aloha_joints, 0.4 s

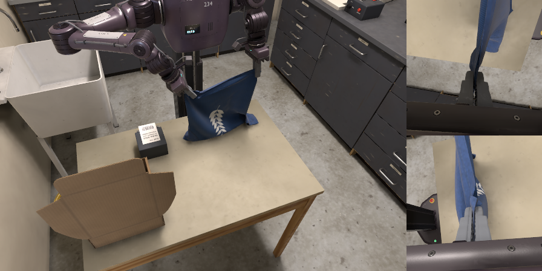R joints 86 72 -83 134 -61 16 72, 362 -111 1067, 2 58 -82, 100 -9 -4, 3. L joints 145 35 -126 135 -66 23 91, 372 161 1109, 14 10 -99, -99 0 -14, 3. Torso joints 792. Base. Camera 1176 -356 1759, -63 23 -74, 33 94 0
[2.533, 0.618, -2.201, 2.352, -1.155, 0.394, 1.591, 0.02, 1.495, 1.262, -1.447, 2.333, -1.057, 0.277, 1.259, 0.03, 0.792, 0.000, 0.000, 0.000]

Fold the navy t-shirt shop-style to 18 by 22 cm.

[2.494, 0.560, -2.167, 2.320, -1.138, 0.392, 1.633, 0.00, 1.486, 1.311, -1.448, 2.318, -1.070, 0.305, 1.209, 0.05, 0.792, 0.000, 0.000, 0.000]
